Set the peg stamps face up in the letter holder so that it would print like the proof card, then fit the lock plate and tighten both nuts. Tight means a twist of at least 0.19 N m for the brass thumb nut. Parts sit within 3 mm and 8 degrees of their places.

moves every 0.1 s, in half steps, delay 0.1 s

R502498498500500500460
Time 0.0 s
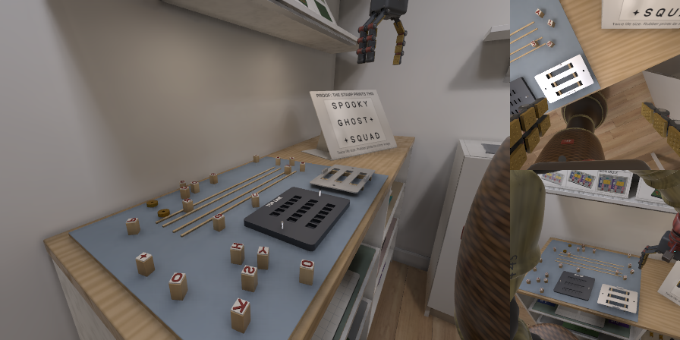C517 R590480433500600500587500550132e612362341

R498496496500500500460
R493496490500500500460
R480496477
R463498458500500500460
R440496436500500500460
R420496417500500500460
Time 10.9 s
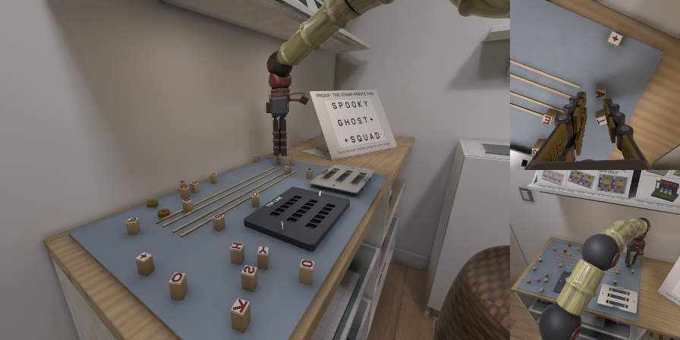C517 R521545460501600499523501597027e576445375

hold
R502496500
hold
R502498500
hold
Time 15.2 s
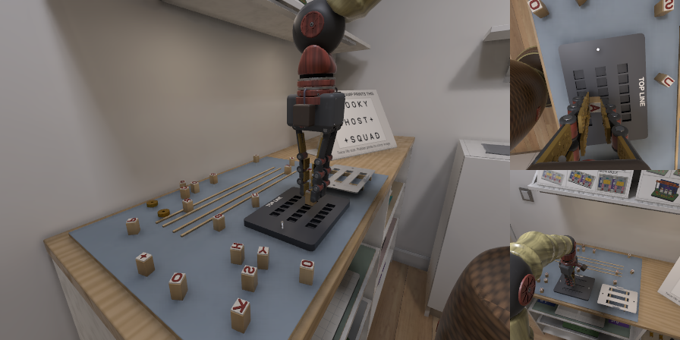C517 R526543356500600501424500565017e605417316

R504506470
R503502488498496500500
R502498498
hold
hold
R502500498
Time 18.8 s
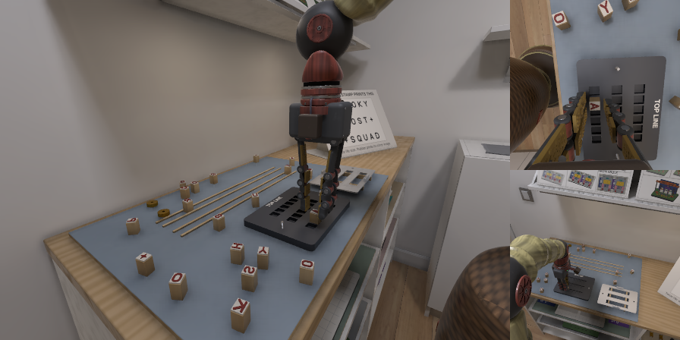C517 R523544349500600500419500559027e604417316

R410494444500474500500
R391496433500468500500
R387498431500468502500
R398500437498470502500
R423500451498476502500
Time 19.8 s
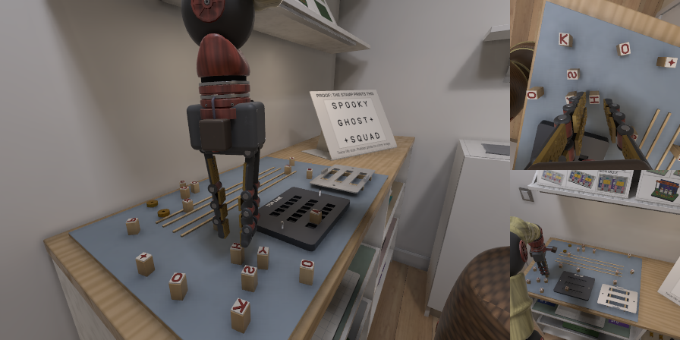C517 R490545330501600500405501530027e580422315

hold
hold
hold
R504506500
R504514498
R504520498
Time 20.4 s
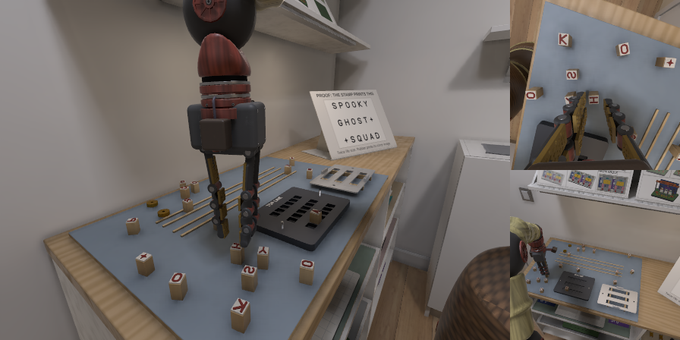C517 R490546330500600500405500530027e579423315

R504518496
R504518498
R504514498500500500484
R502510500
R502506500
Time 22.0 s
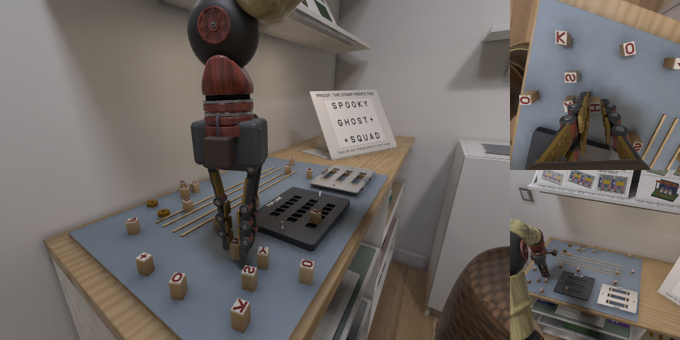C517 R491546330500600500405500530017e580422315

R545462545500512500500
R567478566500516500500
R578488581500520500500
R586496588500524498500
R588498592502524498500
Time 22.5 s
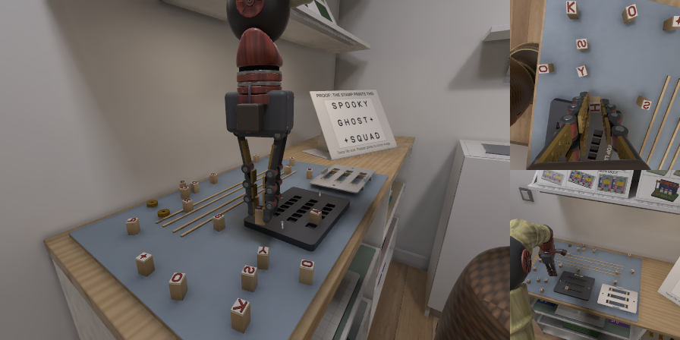C517 R506541347499600499410500544017e593419318

R588498590502524498500
R584498587502524498500
R571502575502520498500
R556508560504514498500
R537516538504510498500
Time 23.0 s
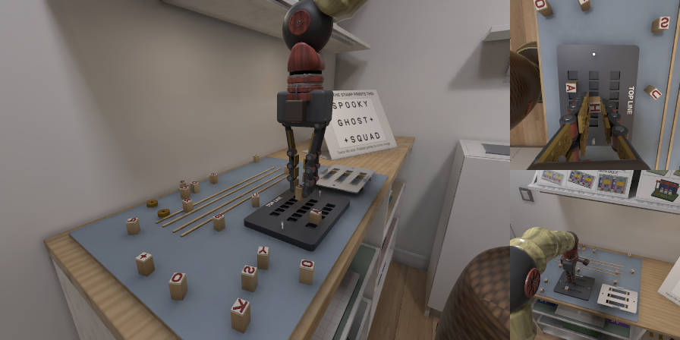C517 R524542366499600499419500559017e601417320

R521520519
R508516505
hold
hold
hold
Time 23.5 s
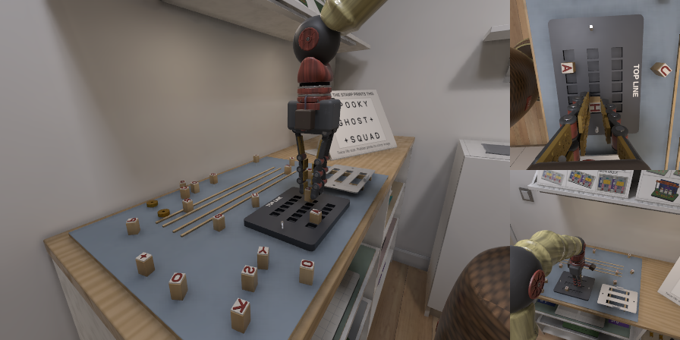C517 R528545370500600500421500561017e601418321

R504498500
R502502500
R502506500
R502508500
R502510500
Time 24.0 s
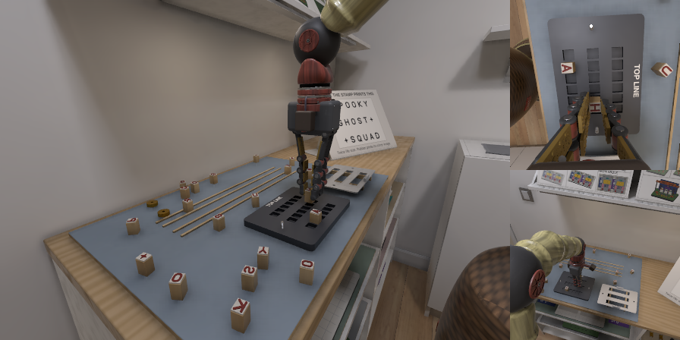C517 R528547370500600500421500561017e600418322

R502510500
R502510500
R504508500
R502510498
R502506498
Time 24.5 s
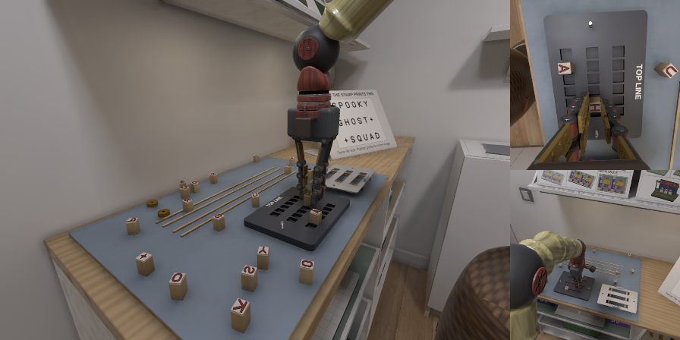C517 R528550370500600500421500561017e598419323

R502496500
hold
hold
hold
hold
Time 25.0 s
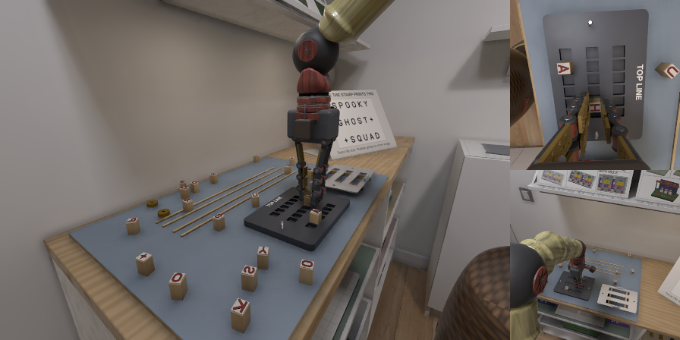C517 R528550370500600500421500561017e598419323

hold
R502498498500500500510
hold
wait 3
R504496500
hold
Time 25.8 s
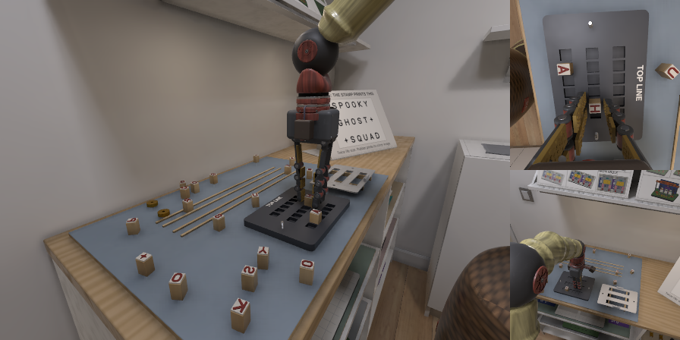C517 R527550370501600500421500561027e598419323

hold
hold
R502490500
R502482498
R498470496
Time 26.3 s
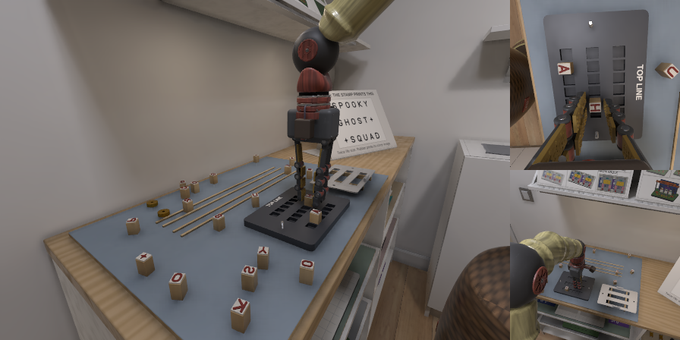C517 R527549370500600500421500561027e599419322

R489466491
R466470478500498502500
R443482464500494500500
R414492446500492500500
R395496433498490500500
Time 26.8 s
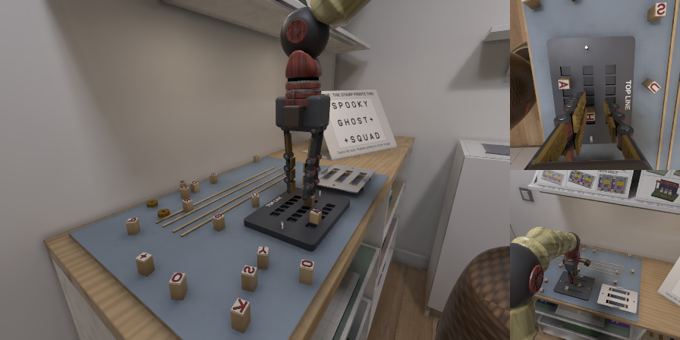C517 R516543363500600501419500559027e595419321

R385498424498490500500
R381496424498488502500
R381496422500488502500
R379496422500490504500
R379498422498490502500
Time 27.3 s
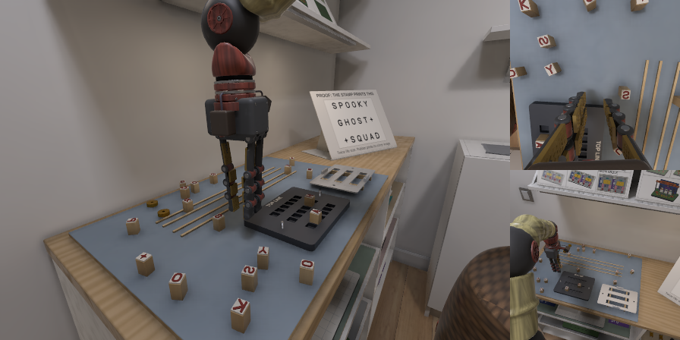C517 R486543344501600501414501551027e575424320

R381496424498490502500
R389498429498490502500
R402500436498490504500
R427502453
R454504469498496504500
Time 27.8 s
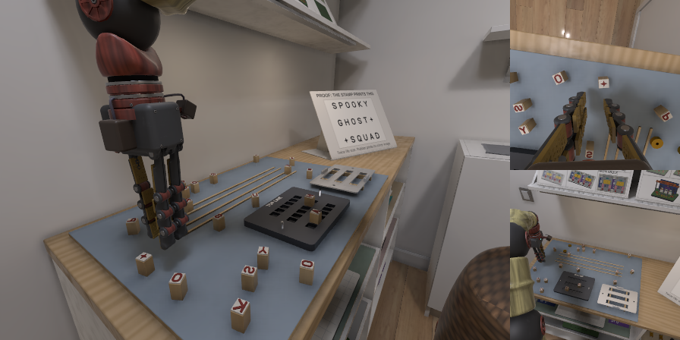C517 R458545326501600500410501544027e556434316

R477502484
hold
hold
hold
hold
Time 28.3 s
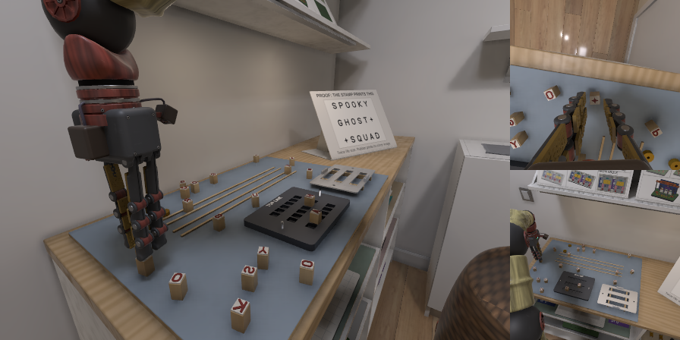C517 R456545325500600500410500543027e554435315

R502506500
R502514498
R502520498
R502518498
R504516498
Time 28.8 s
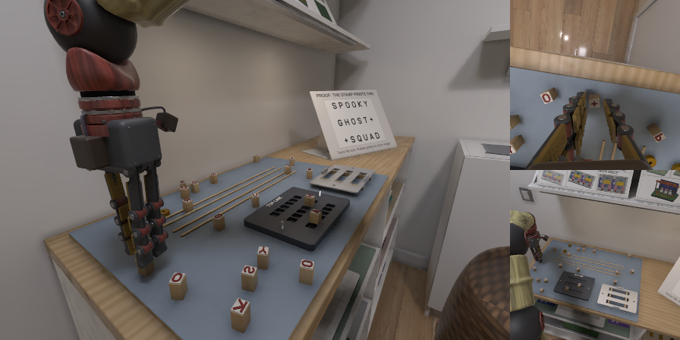C517 R456549325500600500410500543027e552437315

R504514498500500500484
R504510498
R504508500
hold
hold
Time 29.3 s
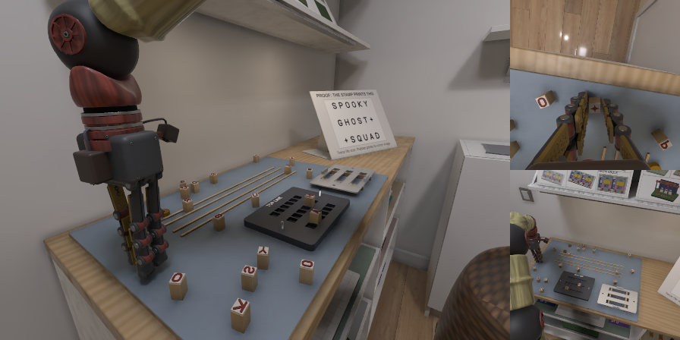C517 R456552324500600500410500543018e551438315

hold
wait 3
R502488498
R502480500
R508462501
R518450507
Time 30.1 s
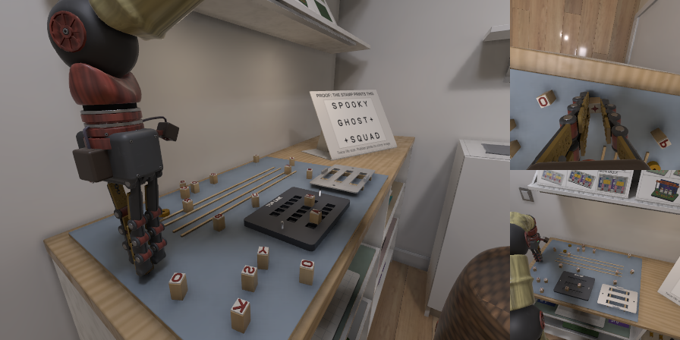C517 R456549325500600500410500543017e553437315

R539446519500502500500
R566458534500504500500
R595474548500508500500
R616488558500510498500
R629494566500510498500
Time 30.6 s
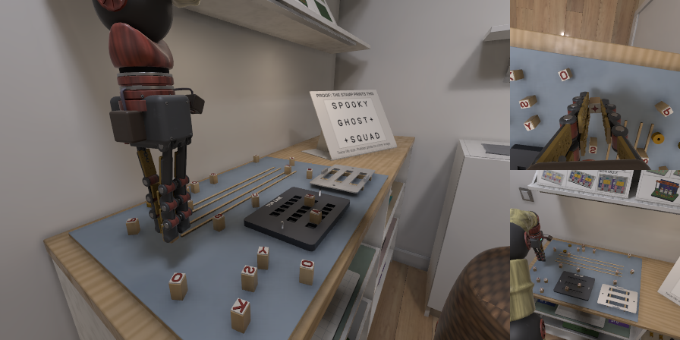C517 R474541334499600500412500548017e569427318

R631496567502508498500
R633496567502510498500
R633498567502510498500
R633498567500510498500
R633496567502510498500
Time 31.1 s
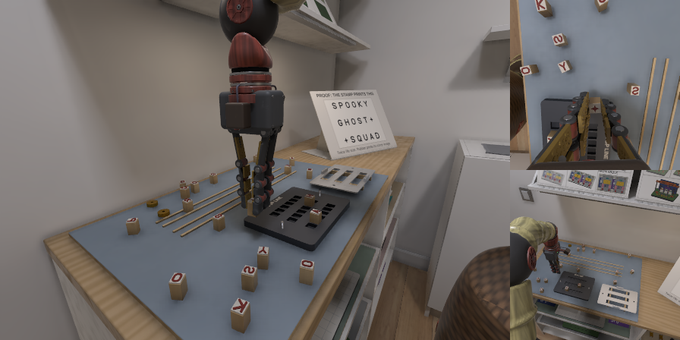C517 R504541349499600499416499554017e593419319

R631496567502510496500
R625498564502508496500
R606504555502508496500
R585508542502506498500
R554516526502504498500
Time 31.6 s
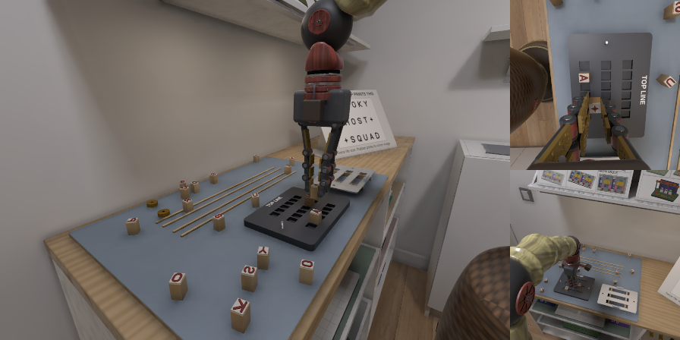C517 R533542365499600499420500560017e609416316

R529520514
R510514505
R504506502
hold
hold
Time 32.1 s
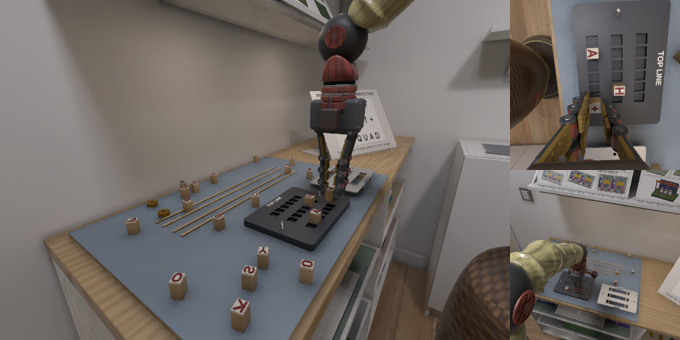C517 R539546368500600500421500561017e609417317

hold
hold
R502500500
R502504502
R502508502
R502510500
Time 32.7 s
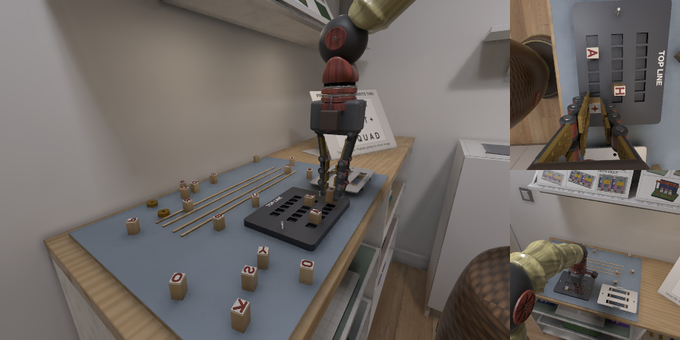C517 R538547368500600500421500561017e608417317

R504510498
R504510498
R504508500
R502508500
R502506500
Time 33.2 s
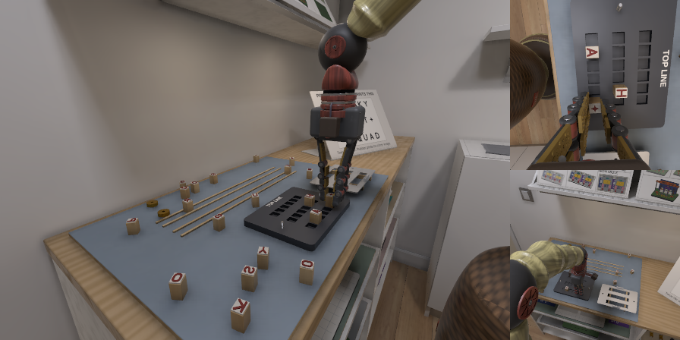C517 R539550368500600500421500561017e607418318

R502504500
hold
hold
R502498500500500500510
R502496500
hold
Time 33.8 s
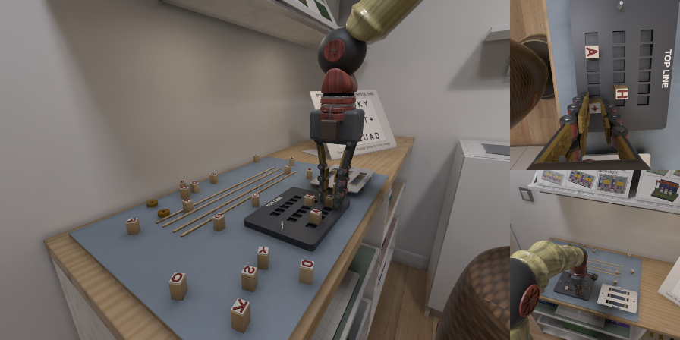C517 R539550368500600500421500561017e606418319

hold
hold
hold
hold
hold
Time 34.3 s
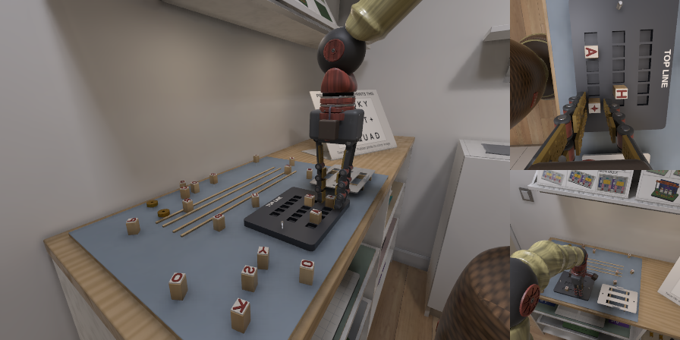C517 R538550368500600500421500561027e606418319

hold
R504490498
R504482498
R502470498
R498464498500504500500
R484468495500514500500
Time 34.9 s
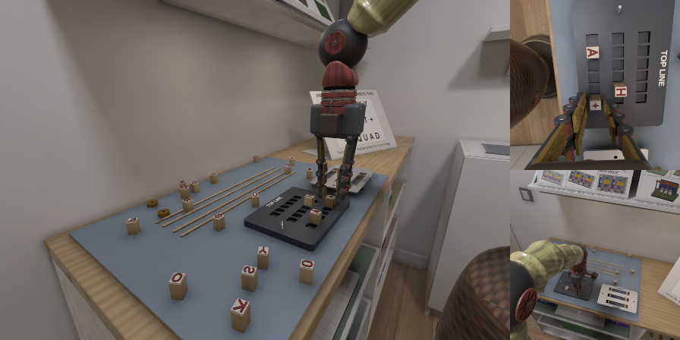C517 R538546368500600500422500562027e608417317

R463480492500528500500
R435492484500550500500
R406496476500572500500
R384496470500590502500
R371496467500600502500
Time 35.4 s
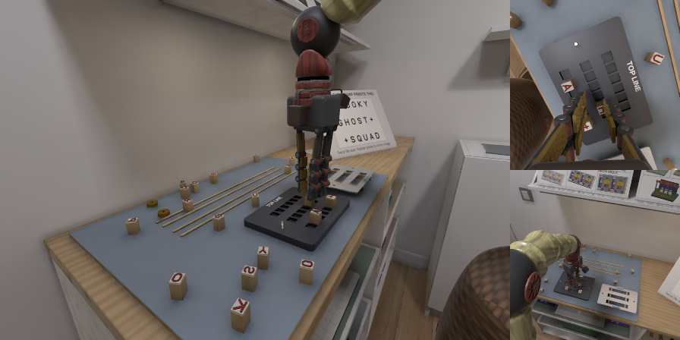C517 R516543362501600500468500595027e598418321

R367496465500604502500
R367496465500604502500
R376498468500598504500
R390500471500586504500
R418502479500564504500
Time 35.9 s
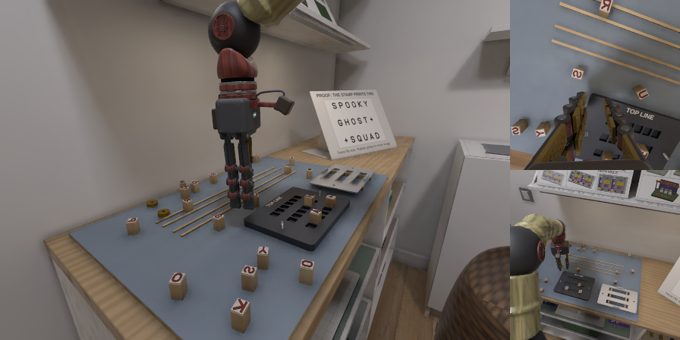C517 R485544354501600500548499588027e575425324

R447506486500544502500
R476502494500524502500
R492498497
hold
hold
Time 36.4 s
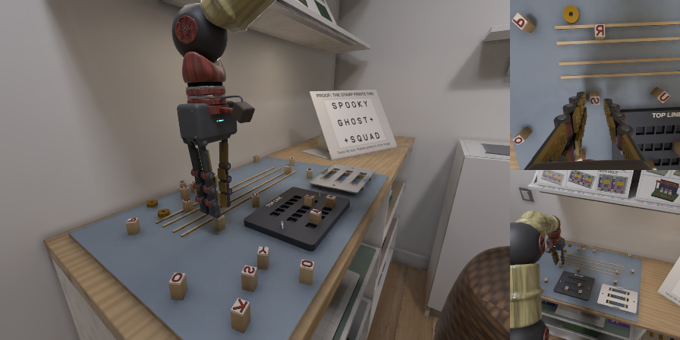C517 R480545353501600500560500580027e569428325

hold
R502506500
R502514500
R504520500500502502500
R502518500
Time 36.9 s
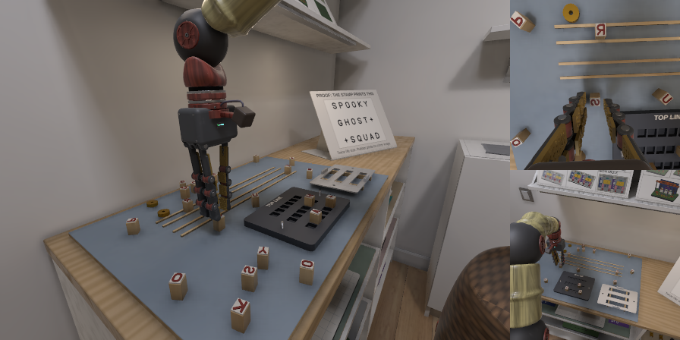C517 R480548353500600500561500580027e568429325

R502516500500502500500
R502516500500502500484
R502512500
R504506500
hold
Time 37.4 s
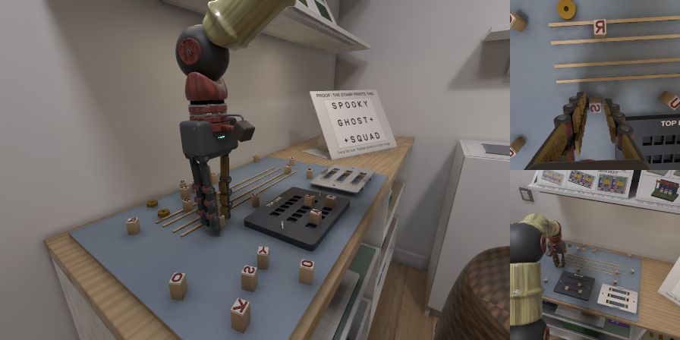C517 R479552353500600500562500579027e567430326

hold
hold
hold
hold
hold
R502490498
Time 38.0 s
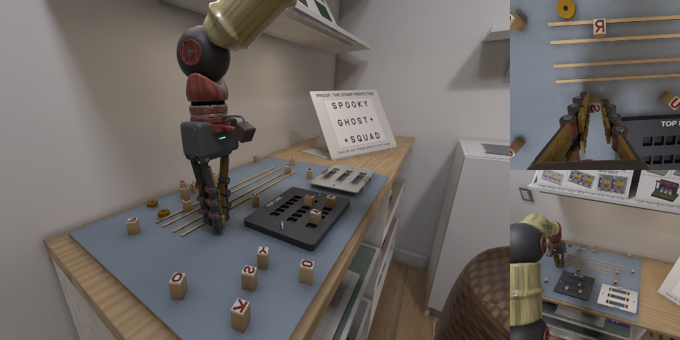C517 R480552353500600500562500579017e567430326

R504480500
R508462499500504500500
R518450503500512500500
R539448507500530500500
R565460512500550500500
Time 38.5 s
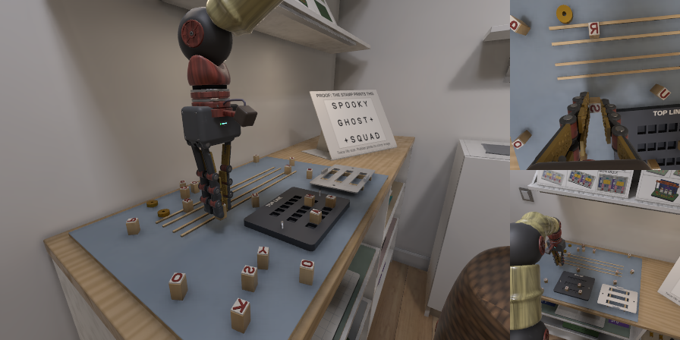C517 R484543354500600500572500569017e573426324

R593474518500574500500
R616488520500590500500
R626494524500600498500
R630496523500604498500
R628498524500604498500
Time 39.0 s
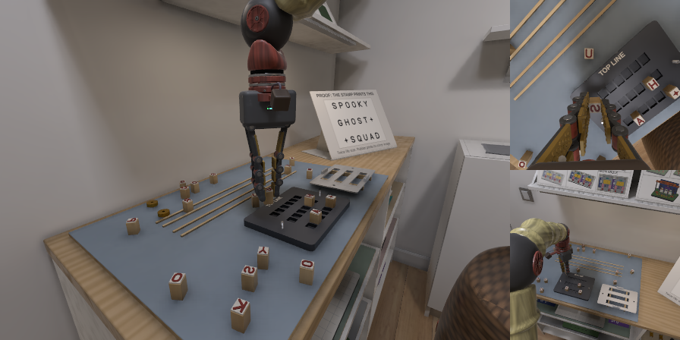C517 R513541360499600500600501495017e594419321

R624500524500598498500
R606502519502584498500
R583508514502566498500
R553516508502542496500
R528520506500522498500
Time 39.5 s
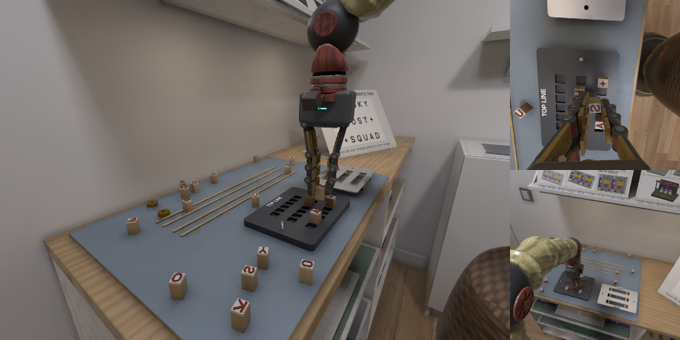C517 R534543364499600500581501442017e608417316

R512514503500510498500
R506506500
hold
hold
hold
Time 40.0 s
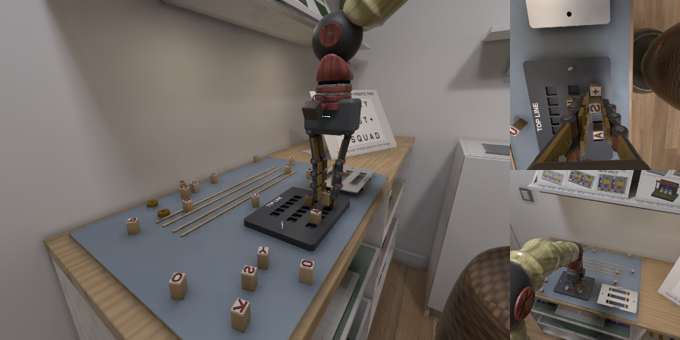C517 R535545364500600500579500438017e608417317

hold
R502498500
R502504500
R502508500
R504510498
R506508498
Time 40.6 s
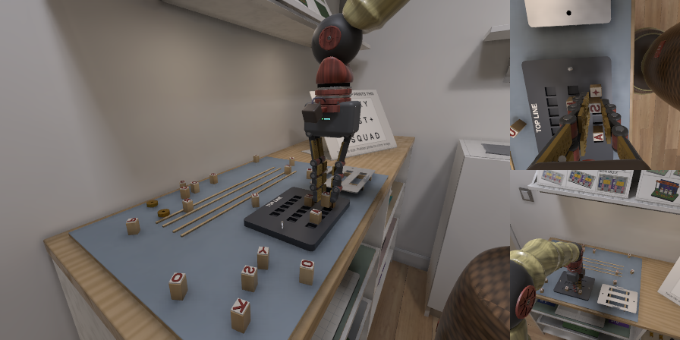C517 R535547364500600500579500438017e607417317

R506508498
R504508498
R504510498
R502510498
R502506500
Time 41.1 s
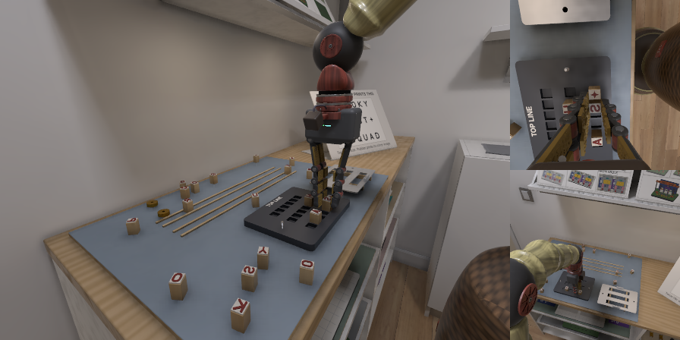C517 R535550364501600500579500438017e606418318

R502496500
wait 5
R502498500500500500510
hold
hold
hold
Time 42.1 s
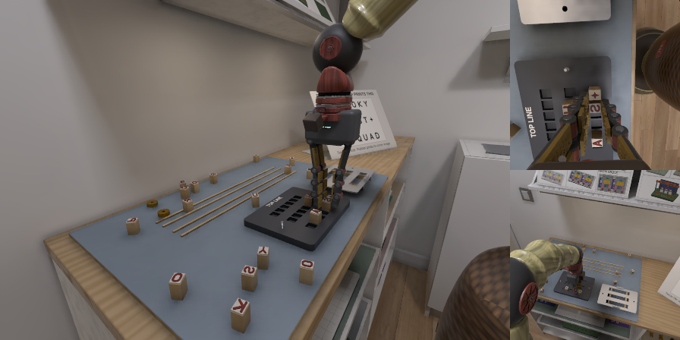C517 R535550364501600500579499438020e605418318

hold
hold
R504490500
R502482498
R500470494500498502500
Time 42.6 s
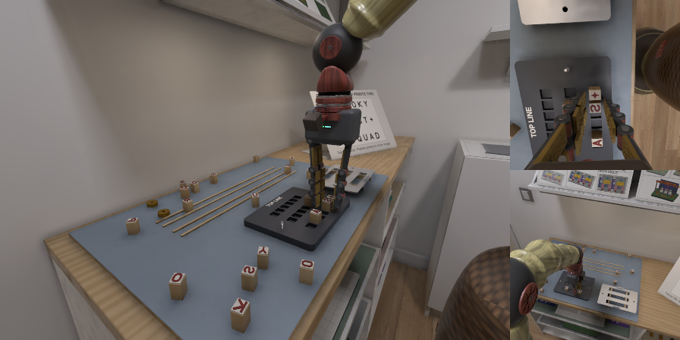C517 R535549364500600500579500438027e606418317

R497464486
R488470465500494500500
R476482441500490500500
R462492414500484500500
R455496397500482500500
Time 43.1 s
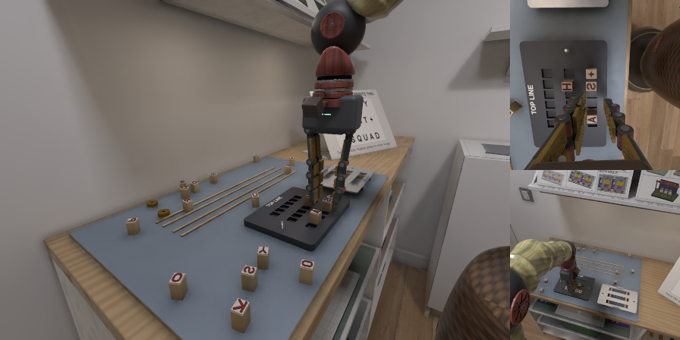C517 R529543350500600501584500445027e609417314

R450496383498480500500
R450498381498480500500
R452498389498480502500
R457500401498482502500
R469502424496488502500
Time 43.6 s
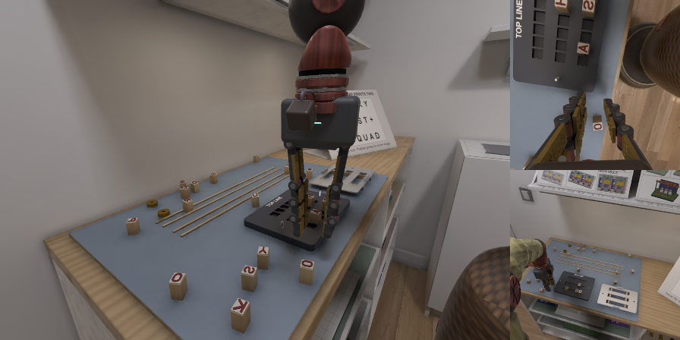C517 R518544325500600502591500459027e605417311

R481506449496492500500
R492504474
R497500490
R502498498
hold
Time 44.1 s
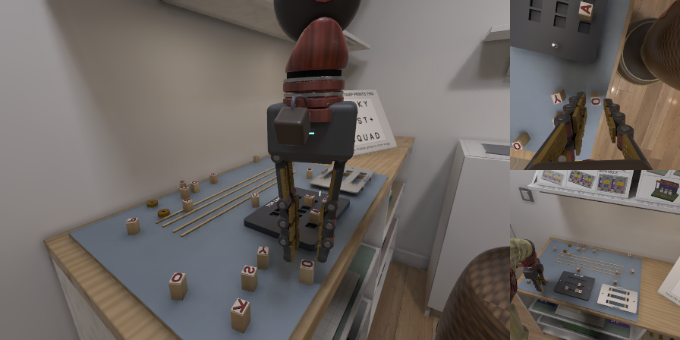C517 R515545318500600500592500462027e602418311

hold
hold
R502504498
R502512498
R504520498
R504520500
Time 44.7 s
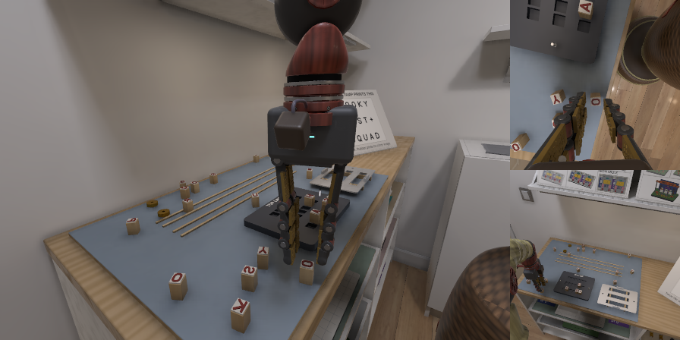C517 R515547318501600500592500462027e600418311

R504518500
R504516500500500502484
R504512498
R504506498
hold
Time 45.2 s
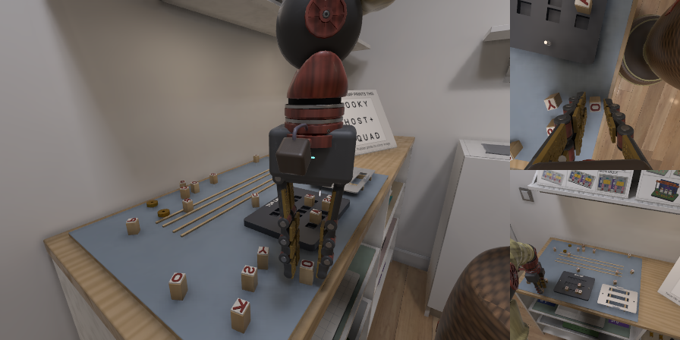C517 R515552318500600500592500462025e598419311

hold
hold
hold
hold
R502490500
R502480500
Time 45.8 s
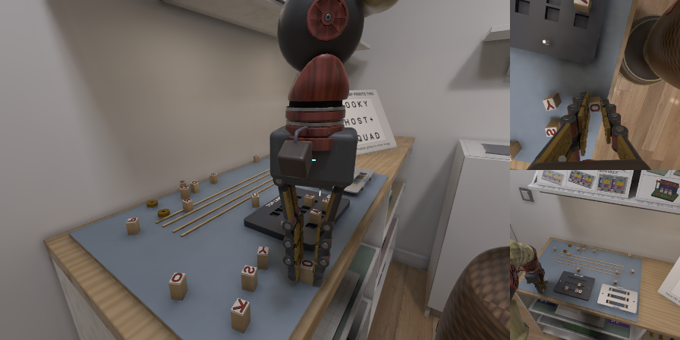C517 R515552318500600500592500462017e599419311

R502462506
R503450514500502500500
R502450536500506498500
R504462560500508498500
R504478588500512500500
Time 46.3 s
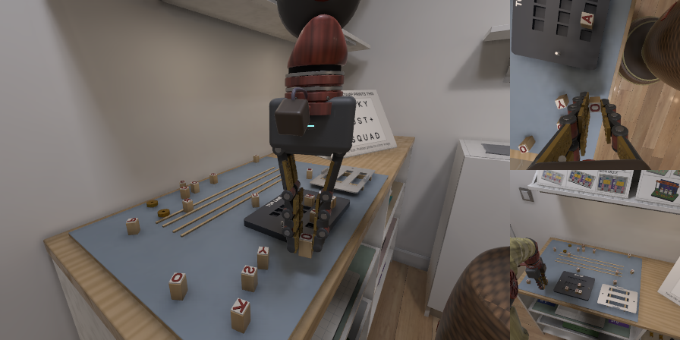C517 R515542325500600500591500459017e603417312

R505490608502516500500
R506496620502518500500
R506498624502518500500
R506496624504518500500
R508498618504516500500
